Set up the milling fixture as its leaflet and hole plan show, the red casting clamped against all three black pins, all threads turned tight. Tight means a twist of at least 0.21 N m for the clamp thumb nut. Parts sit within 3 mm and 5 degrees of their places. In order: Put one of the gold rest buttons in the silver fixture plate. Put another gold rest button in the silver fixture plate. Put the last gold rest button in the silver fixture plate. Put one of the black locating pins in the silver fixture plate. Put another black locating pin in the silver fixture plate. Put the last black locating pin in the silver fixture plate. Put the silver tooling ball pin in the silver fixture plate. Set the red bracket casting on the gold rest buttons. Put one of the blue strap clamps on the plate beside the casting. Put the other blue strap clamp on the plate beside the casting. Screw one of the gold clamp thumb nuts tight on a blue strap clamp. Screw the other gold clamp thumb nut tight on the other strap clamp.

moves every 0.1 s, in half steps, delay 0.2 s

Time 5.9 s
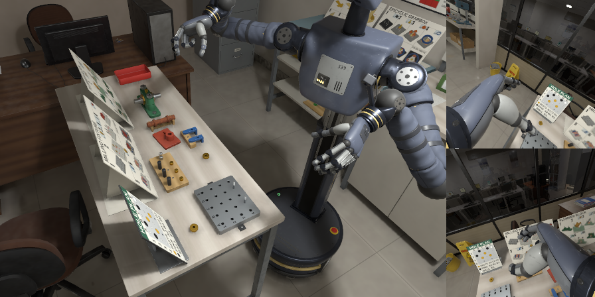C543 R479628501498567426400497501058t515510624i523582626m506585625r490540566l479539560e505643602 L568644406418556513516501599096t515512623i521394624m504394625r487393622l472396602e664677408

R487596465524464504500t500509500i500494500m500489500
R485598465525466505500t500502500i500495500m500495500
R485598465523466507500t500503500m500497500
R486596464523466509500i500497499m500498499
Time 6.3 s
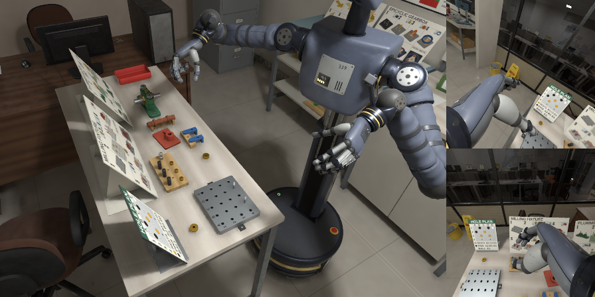C543 R477649494514580442404498473033t515523624i523571626m506570625r490540566l479539560e505651599 L569644406418556513516501599096t515512623i521394624m504394625r487393622l472396602e664677408

R489598464521466510500t501510498i500494498m500494498r500500498l500500498
R489598464521466510500t500502500i500498500m500499500r500500499l500500499
R490598466520466513500i500502501
R490598466520468516500i500503501r500500501l500500501
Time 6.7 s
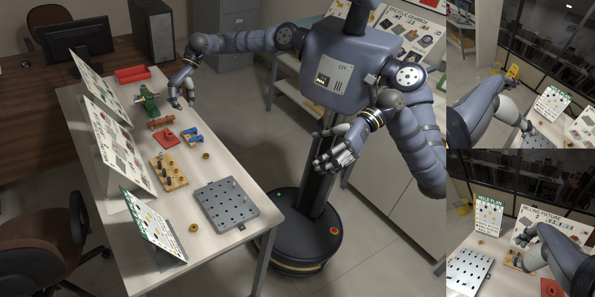C543 R474672487522590461414499449022t516528624i523565624m506566624r490540565l479539559e503660592 L569644406418556513516501599096t515512623i521394624m504394625r487393622l472396602e664677408

R490598466517468515500
R491598468517468515500m500501500
R491600468515470516500
R492600469514470517500
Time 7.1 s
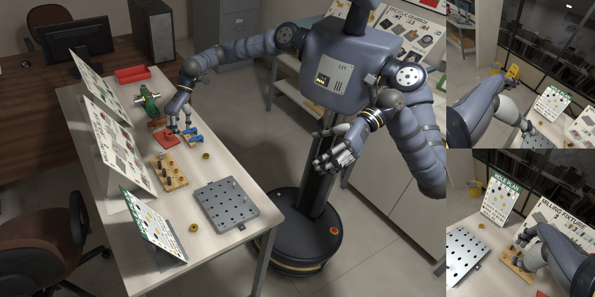C543 R472694480519596480430499429027t515526624i523568625m506568625r490540566l478539560e502668582 L569644406418556513516501599096t515512623i521394624m504394625r487393622l472396602e664677408

R492600472514470517500
R493598474511472517500
R494592475508476516500
R495584482507480515500
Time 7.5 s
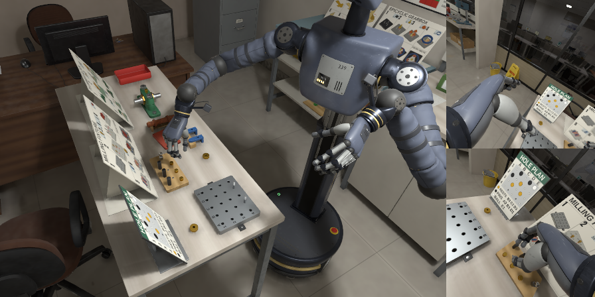C543 R470716474510599494448500414027t515526624i523568625m506568625r490540566l478539560e503676574 L569644406418556513516501599096t515512623i521394624m504394625r487393622l472396602e664677408

R497570488505486511500
R499556491502492506500
R500540496500496504500
R500524500501498502500
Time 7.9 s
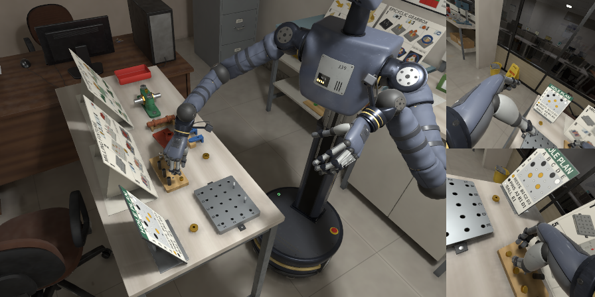C543 R468733470501600500461500408027t515526624i523568625m506568625r490540566l478539560e506682567 L569644406418556513516501599096t515512623i521394624m504394625r487393622l472396602e664677408

R500512500
hold
hold
hold
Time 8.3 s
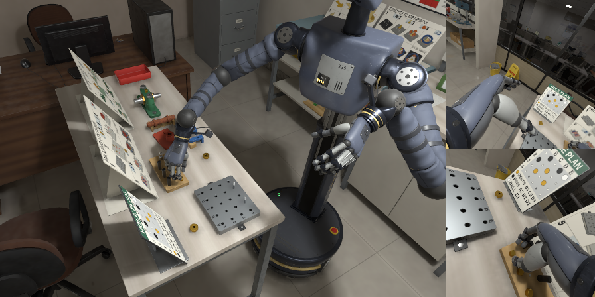C543 R468738470500600500462500407027t515526624i523568625m506568625r490540566l478539560e507684566 L569644406418556513516501599096t515512623i521394624m504394625r487393622l472396602e664677408

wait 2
R501514502
R501528502
R501530502
R501524502498502501500
R500514500
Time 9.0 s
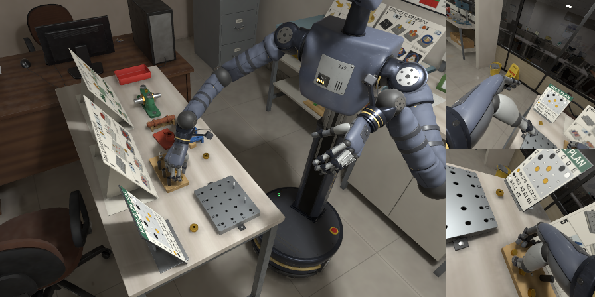C543 R468741470500600500462500408027t515526624i523568625m506568625r490540566l478539560e508685565 L569644406418556513516501599096t515512623i521394624m504394625r487393622l472396602e664677408

R500504500500500500500
hold
hold
Rt500504500i500496500m500496500
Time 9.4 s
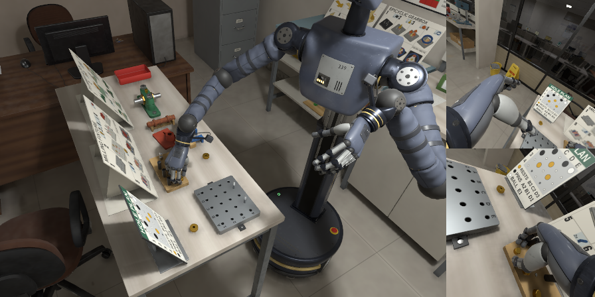C543 R468745470500600500461500408027t515526624i523568625m506568625r490540566l478539560e509686565 L569644406418556513516501599096t515512623i521394624m504394625r487393622l472396602e664677408

Rt500505500i500495500m500495500
Rt500505500i500495500
Rt500505500i500494500m500495500
Rt500504500i500495500m500495500
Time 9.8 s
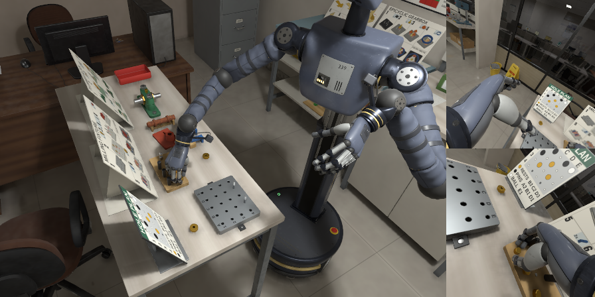C543 R468744470500600500461500408020t515529625i523564626m506565625r490540566l478539560e509686565 L569644406418556513516501599096t515512623i521394624m504394625r487393622l472396602e664677408

Rt500505500i500494500m500495500
Rt500505500i500494500m500495500
Rt500501500i500498500m500495500
Rt500503499i500498499m500499500
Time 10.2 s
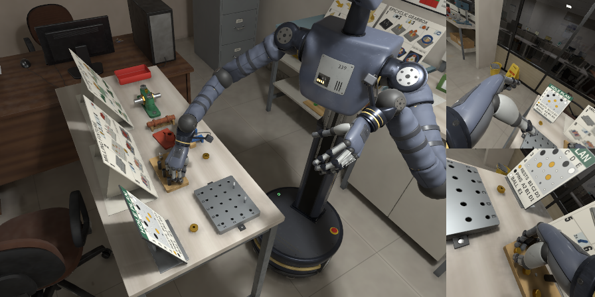C543 R468744470500600500461500408011t515533625i524558626m506559625r490540566l478539560e509686565 L569644406418556513516501599096t515512623i521394624m504394625r487393622l472396602e664677408

Rt500507498i499496499m500499499r500500499l501500499
Rt501512497i499494498m500497498r500500497l501500497
Rt501510497i499495498m500497498
Ri499494498r500500497l501500497
Rr500500497l501500498
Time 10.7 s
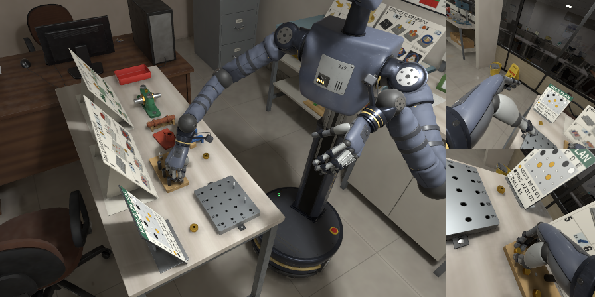C543 R468744470500600500461500408008t515534625i524557626m506558625r490540565l479539559e509686565 L569644406418556513516501599096t515512623i521394624m504394625r487393622l472396602e664677408

R500500500l500500498
Rm500496498r500500497l500500498
Rt501510497l500500498
R500498500r500501497l500501498
